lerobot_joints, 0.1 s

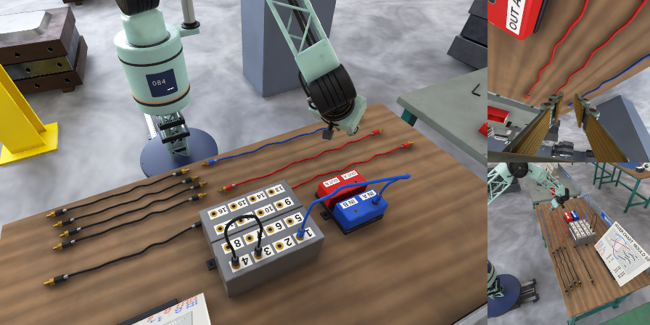R joints -17 58 76 45 63 52, 830 462 105, -31 57 -77, -89 -46 1, 30. Torso joints 153. Base. Camera 1355 -116 721, -63 26 -73, 41 91 -3
{"j1.pos": -16.7, "j2.pos": 58.4, "j3.pos": 76.3, "j4.pos": 44.8, "j5.pos": 63.5, "j6.pos": 52.3, "grip.pos": 17, "t1.pos": 152.7, "forward.pos": 0.0, "left.pos": 0.0, "turn_left.pos": 0.0}

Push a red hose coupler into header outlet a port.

{"j1.pos": -16.8, "j2.pos": 57.8, "j3.pos": 85.3, "j4.pos": 63.7, "j5.pos": 56.2, "j6.pos": 46.2, "grip.pos": 17, "t1.pos": 152.7, "forward.pos": -0.1, "left.pos": -0.1, "turn_left.pos": 0.0}
